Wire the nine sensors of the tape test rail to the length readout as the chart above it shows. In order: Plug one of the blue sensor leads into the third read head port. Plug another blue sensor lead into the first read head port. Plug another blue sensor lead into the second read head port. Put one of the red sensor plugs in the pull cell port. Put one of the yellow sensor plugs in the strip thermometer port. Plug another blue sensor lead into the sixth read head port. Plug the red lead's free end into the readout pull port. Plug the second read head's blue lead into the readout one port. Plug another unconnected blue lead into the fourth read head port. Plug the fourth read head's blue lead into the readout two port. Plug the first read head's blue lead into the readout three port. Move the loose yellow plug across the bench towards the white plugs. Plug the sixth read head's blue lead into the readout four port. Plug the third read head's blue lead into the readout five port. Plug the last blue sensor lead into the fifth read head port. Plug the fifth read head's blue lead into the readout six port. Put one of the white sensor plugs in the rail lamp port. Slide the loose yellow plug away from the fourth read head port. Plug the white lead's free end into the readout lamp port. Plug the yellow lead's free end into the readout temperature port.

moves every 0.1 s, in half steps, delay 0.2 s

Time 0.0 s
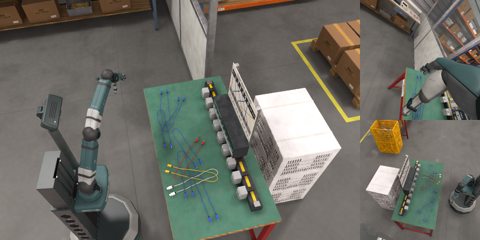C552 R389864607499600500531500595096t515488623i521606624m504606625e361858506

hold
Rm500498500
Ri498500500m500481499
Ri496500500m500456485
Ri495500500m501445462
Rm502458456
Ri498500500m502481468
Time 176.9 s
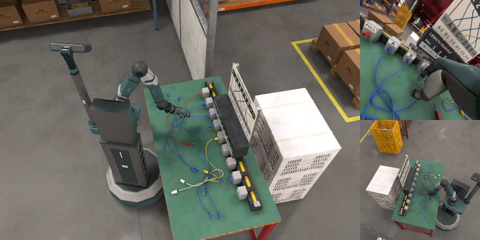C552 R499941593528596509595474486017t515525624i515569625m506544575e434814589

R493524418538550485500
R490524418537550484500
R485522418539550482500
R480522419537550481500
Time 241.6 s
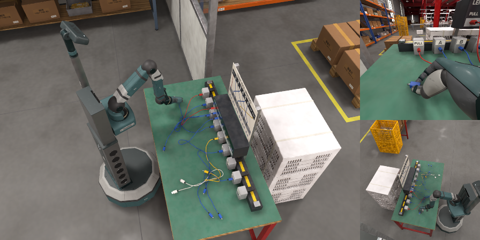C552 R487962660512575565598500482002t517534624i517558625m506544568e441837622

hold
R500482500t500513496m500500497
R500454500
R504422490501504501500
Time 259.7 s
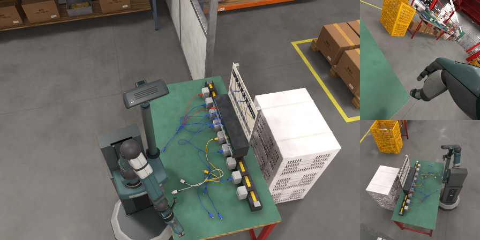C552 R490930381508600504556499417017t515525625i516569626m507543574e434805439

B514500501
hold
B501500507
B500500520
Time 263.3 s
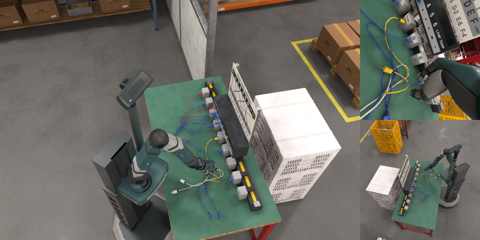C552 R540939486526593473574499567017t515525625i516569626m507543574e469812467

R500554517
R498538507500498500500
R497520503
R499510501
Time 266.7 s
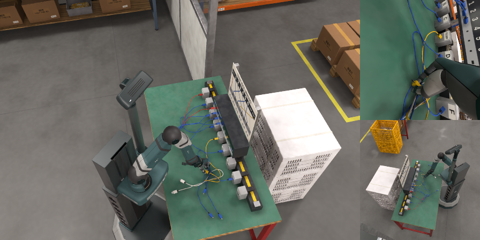C552 R533960496527590466552517584003t515533625i516558626m507544569e481823477

hold
Rm500500497
hold
hold
Rm500500497
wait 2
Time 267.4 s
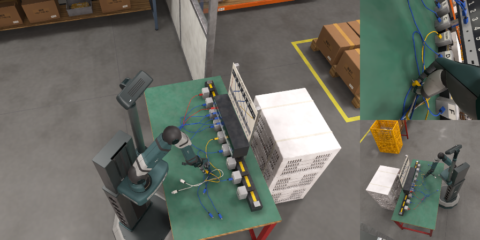C552 R533960496527590466552517584003t515533625i516558626m507544565e481823477

Rt501515495i502486495m500501500
Rt502522492i504479492
Rt502523492i504478491
hold
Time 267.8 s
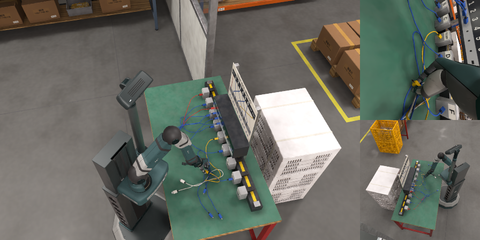C552 R533960496527590466552517584002t515534624i518557626m507545563e481823477

Rm500500499
hold
hold
hold
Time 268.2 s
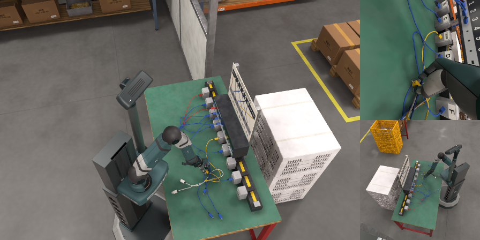C552 R533960496527590466552517584002t515534625i517557626m507545563e481823477

hold
R499484499
R497468500
R481458510500498503500
R464460520501498504500
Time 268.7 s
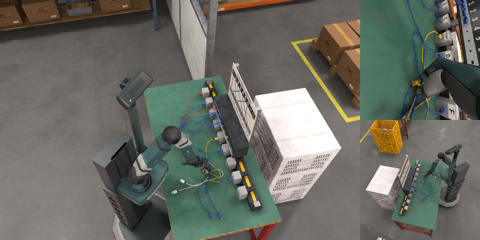C552 R532958496527590466552517584002t515534625i517557626m507545563e478820476

R450476529503496506500
R440492533503494509500
R437500535503492509500
R436502537503492509500
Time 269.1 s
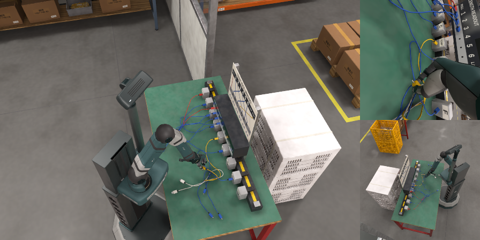C552 R523951501524592468549518586002t515534625i517557626m507545563e470815476

R434500538503492509500
R436502537503492509500
R438510534501492507500
R447520531503492506500
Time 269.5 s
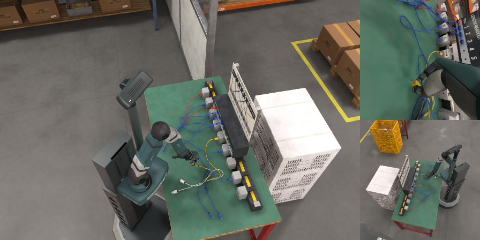C552 R511951507521593470543519588002t514534625i517557626m507545563e464813479

R466528522501494504500
R484532512
R494528506
R497520503
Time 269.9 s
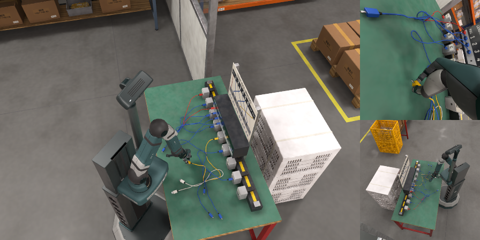C552 R502956512519594471538520590002t514534625i517557626m507545563e466816484

R499512501
R499508501
hold
hold
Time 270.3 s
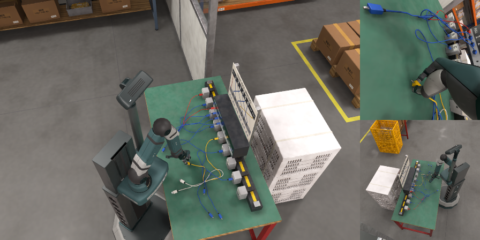C552 R501960512519594472538519590002t514534625i517557626m507545563e468818487

hold
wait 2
Rt502517494i502483493
Rt501506498i501494498
Rt500499500i500501500
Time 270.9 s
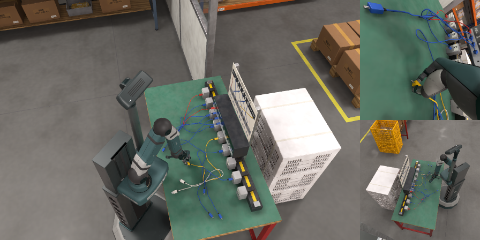C552 R501960512519594472538519590002t514534625i517557626m507545563e468819487

Rt500497500i500503500
Rt500495500i500505500
R500502500t500490499i499512499m500499505
Rt501492499i499513499m500499504
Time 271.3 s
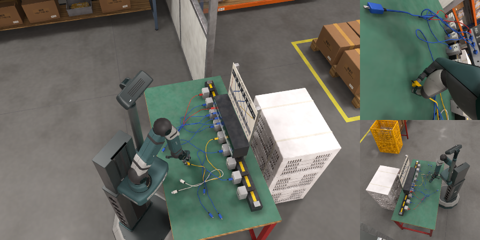C552 R501960512519594472538519590006t514531625i517559626m507545563e468818487

Rt501496500i498513500m499499509
Ri498510500
Rm500500506
Rt500501500i499505501m500500502
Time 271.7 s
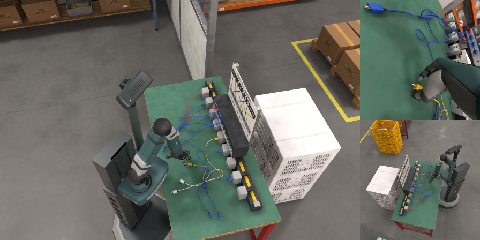C552 R501960512519594472538519590018t515523624i515569624m506543570e468818487

Rm500500502
hold
Ri500502501
R501500499
R501482499i500501501
R501462499i500501501
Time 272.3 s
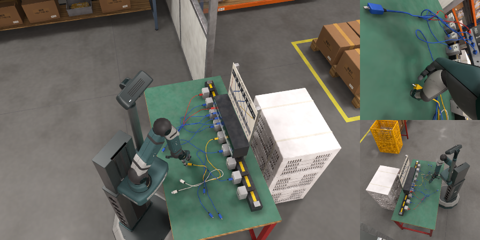C552 R501960513519594472538519590018t515524624i515571625m506543574e468818487

R499446499i500497500
R499442499i500496500
R500452500
R501468499
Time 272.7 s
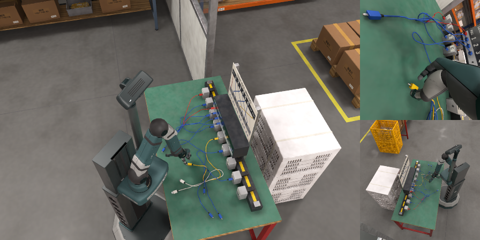C552 R501950512519594472538519590018t515524624i515571626m506543574e460812480

R501482499
R500492500
hold
hold
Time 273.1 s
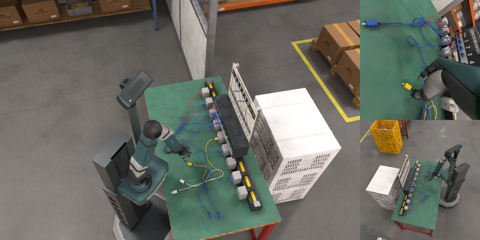C552 R501946512519594472538519590017t515524624i515570626m506543574e456809477

hold
R507486490489492505500
R516472479477482511500
R526466467464472518500
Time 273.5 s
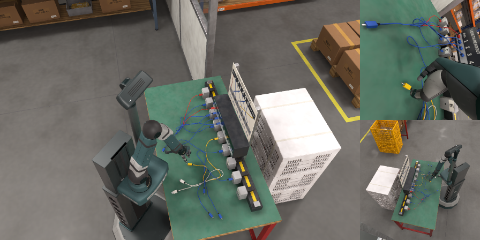C552 R502945512519593469536523591017t515524624i515570626m506543574e455809476

R532470458460462525500
R536480454460458530500
R536488451462456536500
R536494448468456542500
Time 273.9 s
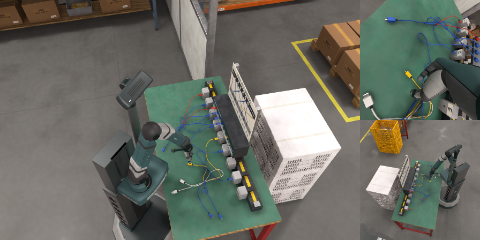C552 R507938503515585450508550586017t515524624i515570626m506543574e457809474

R536498448474456545500
R536502448481456546500
R535502450486458549500
R536502451492460552500
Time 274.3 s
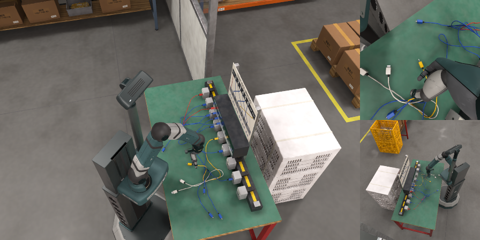C552 R515937492509577437464561570017t515524624i515570626m506543574e470816477

R535502453499462554500
R533502454504464557500
R533504454510466557500
R535512453516470557500
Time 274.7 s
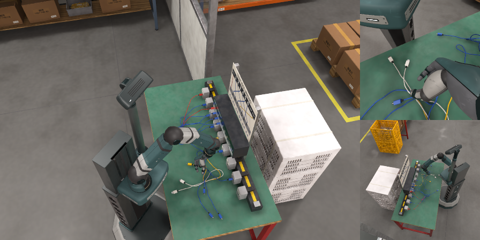C552 R523937481497577437426541553017t515524624i515570626m506543574e486828477

R533524457519476554500
R523546469516484540500
R512564486509492521500
R501558499503496509500
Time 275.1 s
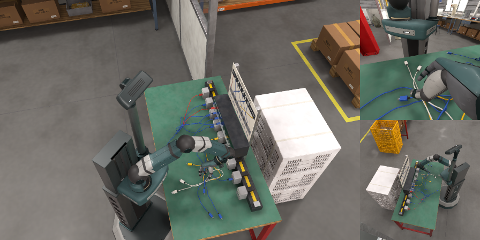C552 R529942472478580444409504542017t515524624i515570626m506543574e501845474

R500540503
R500522503
R500510500
hold
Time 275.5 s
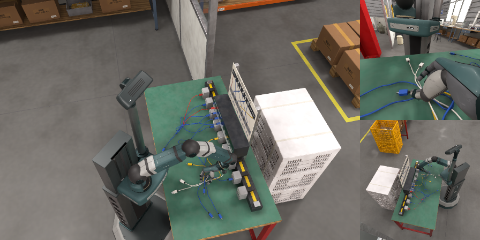C552 R529951472475580445408500540017t515524624i515570626m506543574e505853475

hold
R500500500
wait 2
R498506483501504499500
R494512467504506499500
R491518456504508499500
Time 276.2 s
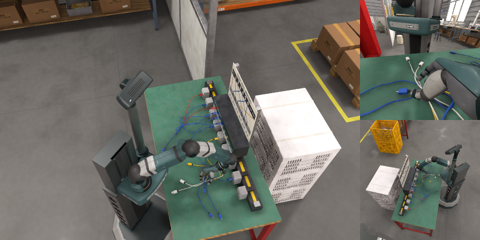C552 R529952471476580445409500541017t515524624i515570626m506543574e505853474

R492522457504508499500
R495526472501506499500
R499528487
R499524499
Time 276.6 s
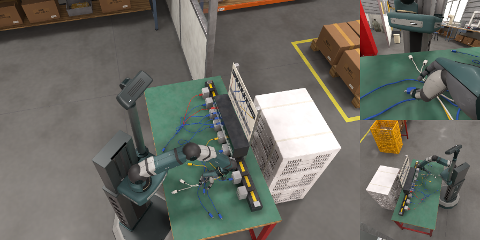C552 R528957463473582449411500546017t515524624i515570626m506543574e507853468

R500516500
R500510500
R500508500
hold
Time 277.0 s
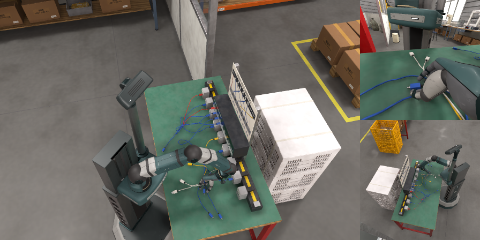C552 R528961462473582449411500546017t515524624i515570626m506543574e508856468

R499504499500500500500
hold
R499502499
Rt498501500
hold
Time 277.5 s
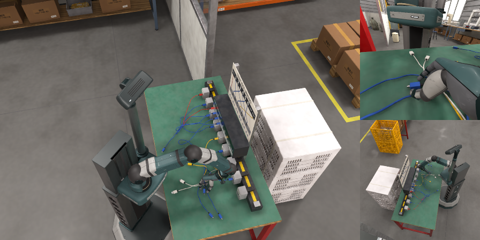C552 R528961463474582449411500546017t516524624i515570626m506543574e508856468

Rt498504500i500493500
Rt498505500
Rt499505500i501493500
Rt499506500i501493500
Rt499506500i501493500
Rt498506500i500493500
